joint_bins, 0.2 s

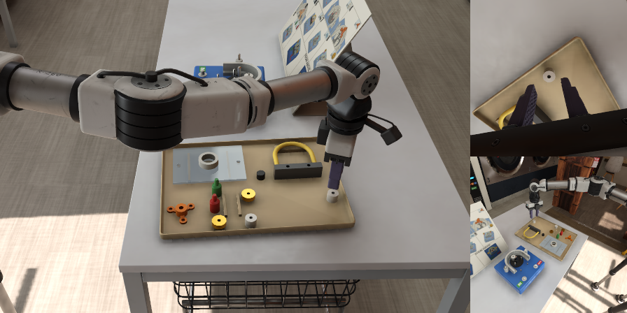R joints 36 90 -100 59 -84 81 -126, 892 -72 69, -1 1 -100, -51 -86 0, 37. Torso joints 592. Base. Camera 534 -769 750, 17 75 -64, 98 -22 0

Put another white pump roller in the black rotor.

127 124 126 126 126 125 127 87 128 128 128 128
